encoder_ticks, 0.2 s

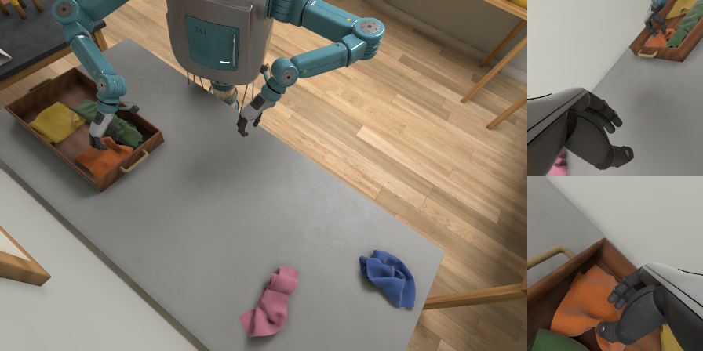R joints 70 46 -85 98 32 -73 86, 553 -265 867, 0 0 -100, 92 -40 0, 32, tips 15 23 125, 21 70 125, 4 70 126. L joints 116 68 -116 128 72 -46 31, 438 224 1012, 0 1 -100, -81 58 1, 34, tips 15 -23 125, 21 -72 126, 4 -71 125. Torso joints 326. Base. Camera 1042 312 1792, -49 0 -87, -22 97 12
2850,2572,1075,3161,2418,1220,3030,32,15,23,125,21,70,125,4,70,126,3367,2824,724,3502,2867,1521,2404,34,15,-23,125,21,-72,126,4,-71,125,326,0,0,2048

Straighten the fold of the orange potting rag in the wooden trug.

2842,2570,1074,3156,2411,1226,3034,33,15,22,125,21,71,125,4,71,126,3367,2824,724,3502,2867,1521,2404,34,15,-22,125,21,-72,126,4,-71,125,326,0,0,2048
